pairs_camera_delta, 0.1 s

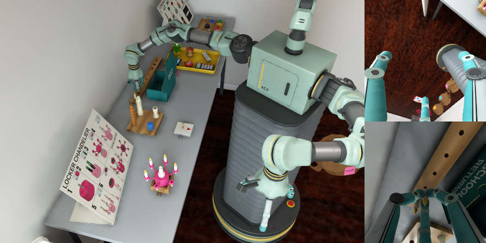R -263 -197 1822, 2 69 73, 96 19 -20, 8, tips 0 -12 146, 10 5 147, -11 6 147. L 245 236 918, 3 69 72, -71 -49 50, 142, tips 0 82 147, 71 -41 147, -71 -41 147. Base. Camera 1236, -2 -69 -72

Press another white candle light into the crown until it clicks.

R: position x=+9 y=-17 z=-35 rotation rx=+0.0 ry=+0.1 rz=+0.0 grip=-8 thumb thumb_x=+0 thumb_y=+7 thumb_z=-3 index index_x=-11 index_y=-6 index_z=-6 middle middle_x=+11 middle_y=-5 middle_z=-6 | L: position x=+0 y=+0 z=+0 rotation rx=+0.1 ry=+0.0 rz=+0.0 | base forward=+0 left=+0 turn_left=+0.0
